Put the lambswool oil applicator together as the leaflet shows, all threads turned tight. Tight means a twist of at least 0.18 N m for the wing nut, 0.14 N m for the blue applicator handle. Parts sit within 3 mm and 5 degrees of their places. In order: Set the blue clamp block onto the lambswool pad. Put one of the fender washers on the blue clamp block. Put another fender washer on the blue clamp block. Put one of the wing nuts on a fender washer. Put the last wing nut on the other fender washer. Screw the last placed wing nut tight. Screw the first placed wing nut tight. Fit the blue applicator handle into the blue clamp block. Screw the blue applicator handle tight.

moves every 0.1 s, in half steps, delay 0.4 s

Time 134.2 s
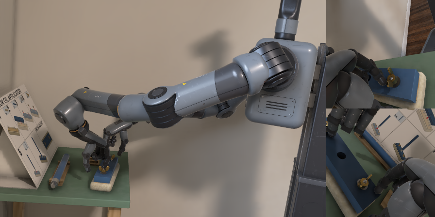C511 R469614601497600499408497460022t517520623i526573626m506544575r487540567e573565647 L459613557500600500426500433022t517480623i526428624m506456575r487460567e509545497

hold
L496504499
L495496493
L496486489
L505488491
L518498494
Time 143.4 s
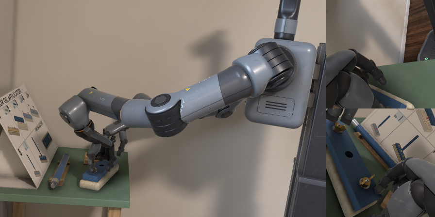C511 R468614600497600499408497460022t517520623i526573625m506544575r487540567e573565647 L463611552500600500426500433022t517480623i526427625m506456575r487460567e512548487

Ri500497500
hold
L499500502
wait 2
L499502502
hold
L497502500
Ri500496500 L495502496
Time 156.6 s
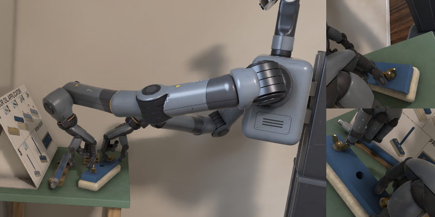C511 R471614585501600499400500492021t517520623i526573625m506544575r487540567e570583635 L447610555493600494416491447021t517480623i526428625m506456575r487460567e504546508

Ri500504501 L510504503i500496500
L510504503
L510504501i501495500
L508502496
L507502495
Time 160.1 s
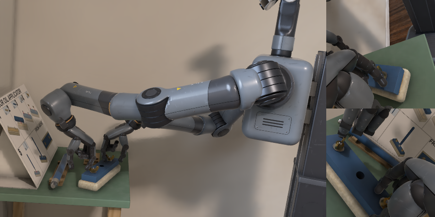C511 R471614585500600499400500492022t517520623i526573625m506544575r487540567e570583635 L447610550493600495416491447020t517480623i526431625m506456575r487460567e504547504

L498504514i500496500
L500504513
L503504513
L504504511i500496501
L505504509
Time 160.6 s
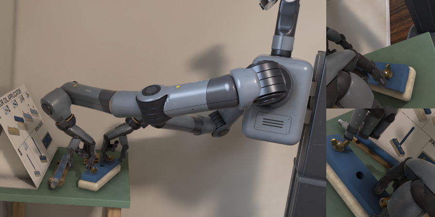C511 R471614585500600499400500492021t517520623i526573625m506544575r487540567e570583635 L446610554493600495416491447021t517480623i526430624m506456575r487460567e504546508

L506504508i500495501
L508504506
L507504504
L509504502
Ri500504501 L509504502
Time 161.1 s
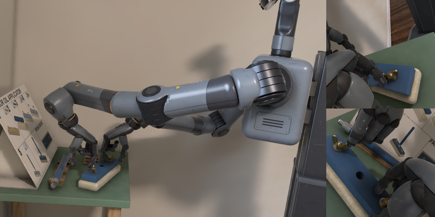C511 R471614585500600499400500492021t517520623i526572625m506544575r487540567e570583635 L448610556493600495416491447021t517480623i526428625m506456575r487460567e504547507

L510502501
L508502496
L508502494
L507502495e501500480
L508504494i500499500
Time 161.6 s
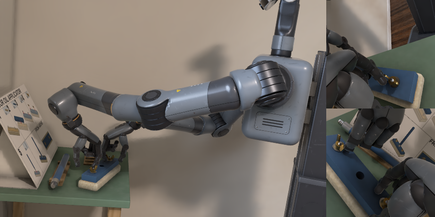C511 R471614585500600499400500492021t517520623i526572625m506544575r487540567e570583635 L451610557493600495416491447022t517480623i526426625m506456575r487460567e505549503

L506502492
L503502490
L502502488i500499500
L503502487
L500502487i500501500
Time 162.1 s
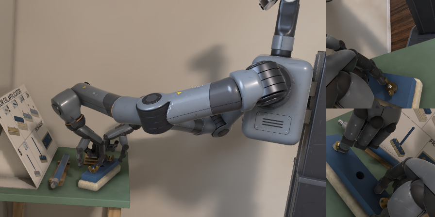C511 R471614585500600499400500492021t517520623i526573625m506544575r487540567e570583635 L454610556493600495416491447022t517480623i526426625m506456575r487460567e505550498

L497502487
L495504488
L495504488i500503499
L492502488
L489502491
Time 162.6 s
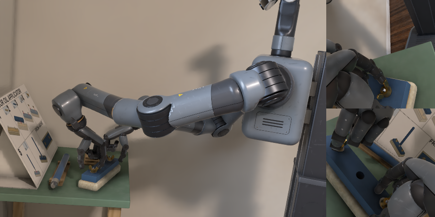C511 R471614585500600499400500492022t517520623i526573625m506544575r487540567e570583635 L455610552493600495416491447023t517480623i526425625m506456575r487460567e506551494

L486502491i500504500
L486502491
L486502491
L485502496i500505499
L484504497
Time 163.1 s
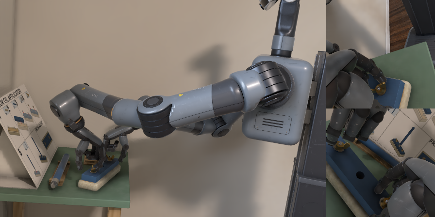C511 R471614585500600499400500492022t517520623i526573625m506544575r487540567e570583635 L454610550493600495416491447023t517480623i526425625m506456575r487460567e506551494

L484504500i500505499
L484502500
L483502502i500505500
L485504503
L485504506
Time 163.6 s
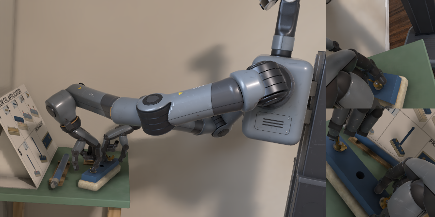C511 R471614585500600499400500492022t517520623i526573625m506544575r487540567e570583635 L451610548493600495416491447022t517480623i526427625m506456575r487460567e505550496

L485502508
L487502510
L488504514i500501499
L490504515i500499500
L493504515i500496500
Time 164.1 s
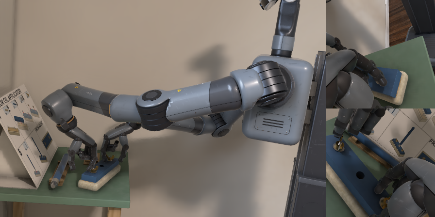C511 R471614585500600499400500492022t517520623i526573625m506544575r487540567e570583635 L448610549493600495416491447020t517480623i526430625m506456575r487460567e504548501

L494504513i501494501
L497504516i501493501
L500504516i501493501
L500504513
L499502510i500499500
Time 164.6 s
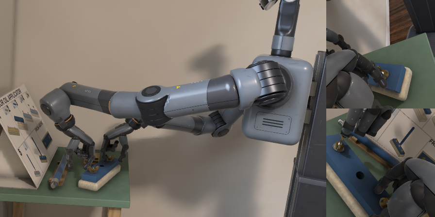C511 R471614585500600499400500492021t517520623i526573625m506544575r487540567e570583635 L446610551493600495416491447019t517480623i525433624m506456575r487460567e503546506

L502502510i500501500
L505504509
L505504509
L505502509
L505502507
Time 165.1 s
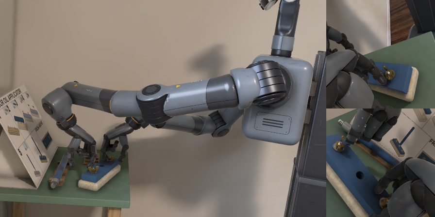C511 R471614585500600499400500492022t517520623i526573625m506544575r487540567e570583635 L447610555493600495416491447022t517480623i526426625m506456575r487460567e504546508

L507502504
L507502501
L507504501
L507504501
L508502499
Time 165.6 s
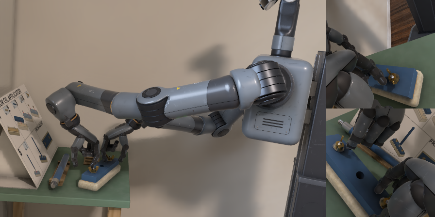C511 R471614585500600499400500492022t517520623i526573625m506544575r487540567e570583635 L449610557493600495416491447022t517480623i526427625m506456575r487460567e504548506

L508502496
L508502494
L505502494
L503504497
hold
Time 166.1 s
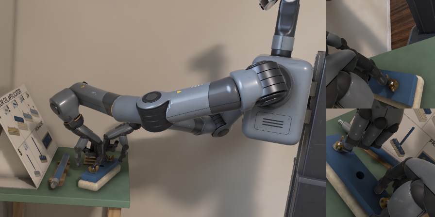C511 R471614585500600499400500492022t517520623i526573625m506544575r487540567e570583635 L452610556493600495416491447022t517480623i526427625m506456575r487460567e505550501

hold
L497504497500498500500
L496504499501484498500
L493506499501472496500i500498501
L494506498501466496500e506506471
L497504495503464497500
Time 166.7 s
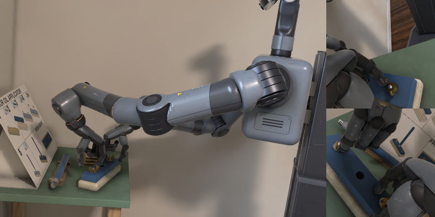C511 R471614585500600499400500492021t517520623i526573625m506544575r487540567e570583635 L453610556493600495416491446021t517480623i526428625m506456575r487460567e505551499

L499502494503464497500i500501499
L501502493503462497500
L501504493504462498500
L501504493504464498500
L502504494504464498500
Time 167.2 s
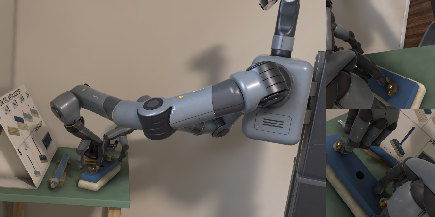C511 R471614585500600499400500492021t517520623i526573625m506544575r487540567e570583635 L453610555496600495434494425022t517480623i526426626m506456575r487460567e507554490

Ri500503500 L502502494504464498500
L504504493503464497500
L504504495504464498500
Ri500503501 L505504497503464500500
L504502495503468500500e521504463
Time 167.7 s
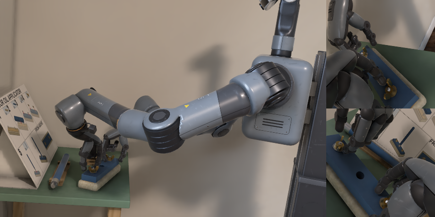C511 R471614585501600499400500492021t517520623i526573625m506544575r487540567e570583635 L455610553499600497463497407022t517480623i526428624m506456575r487460567e513558479

L501502498503480500500
hold
hold
Ri500503502
Ri500503502 Lt500498500i500501500
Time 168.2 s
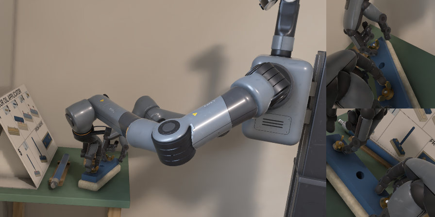C511 R471614585501600499400501492022t517520623i526573624m506544575r487540567e569583635 L456610552500600500494500400022t517480623i526428624m506456575r487460567e518560470

L498502506498512499500t500493500i499507500
L497504513498522499500t500495501i500506501r500500499
L495504512500518500500t500493499i499506499m500500499r500500498
L498504506500508500500t500500501i500501500r500500499
L497502500500506500500t500496500i500504500
L498502499500508500500r500500501
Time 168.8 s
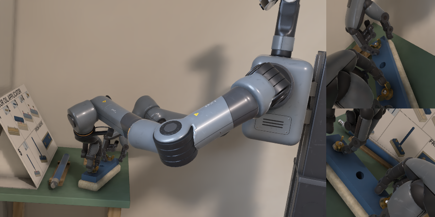C511 R471613585500600499400500492022t517520623i526573625m506544575r487540567e570583635 L457611553500600500489500401016t517476623i525431625m506456575r487460567e516560472

L497502500500518500500t500495499i500504499
L496502502500528500500t501485496i499514495m500500498r500500498
L496504502500534500500t502477492i498522491m500500497r500500497
Ri500504500 L497502500498536499500t502482494i499518493m500500497r500500497
L497500500498536499500t501488496i499513495m500500497r500500497
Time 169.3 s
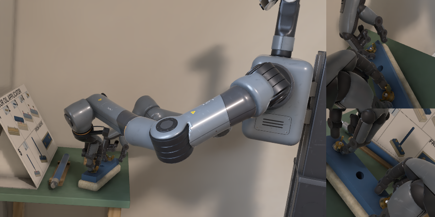C511 R471613585500600499400500492021t517520623i526572625m506544575r487540567e570583635 L457611554500600500479500402008t517471624i525436625m506456574r487460566e515559474

L497502500500534500500t501490497i499511496m500500497r500500497
L497502500500526500500t500493498i499508497m500500497r500500497
L497502500500518500500t500496499i500506499m500500497r500500497
L497502500498514499500t500499499i500503499m500500497
L498502499498514499500t499500500i500502500m500500497r500499498
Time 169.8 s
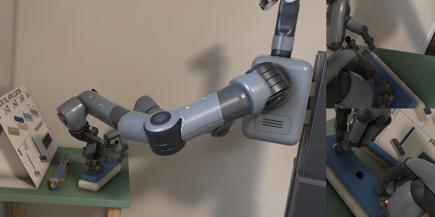C511 R471614585501600499400500492022t517520623i526573625m506544575r487540567e570583635 L457611554500600500450500414000t517464622i525441623m506456570r487460562e510557483

L498504499500512500500t498501500i500501499m500500499
Ri500503501 L498502499500514500500t498501501i500501500m500500501r500499501
L498502499500522500500t498501500i500501500m500500503r500500503
L498504499498530499500t498501500i500501500m500500504
L498504499498526499500t498501500i500501500r500500503
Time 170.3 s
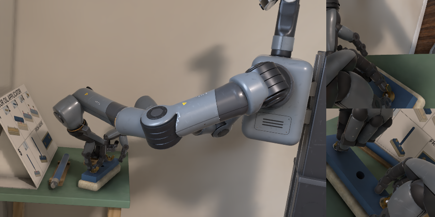C511 R471614585501600499400500492022t517520623i526573625m506544575r487540567e570583635 L457611555500600500437500423002t518466623i525439625m506456566r487459559e509556487

L498504499498520499500m500500503
L498504499500514500500i500500499r500501502
L498504499500514500500t498500500m500500502r500501502
L497504497500512500500t498500500m500500502
L500504497498512499500t498497499i500503500
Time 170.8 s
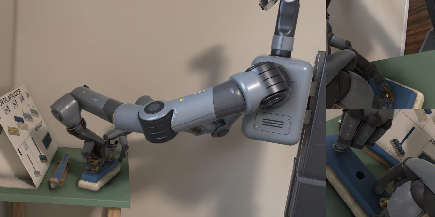C511 R471614585501600499400500492022t517520623i526573625m506544575r487540567e569583635 L457611555500600500423500437005t518469623i525438625m506456570r487459562e507553493

Ri500503502 L500504497498514499500t497493498i499507498m500500499r500500499
L500504497498514499500t498488496i499512496m500500497r500500497
L498504496500514500500
L497504497500512500500t498491497i499509497m500500497r500500497
L497502500500500500500t499492498m500500497r500500497
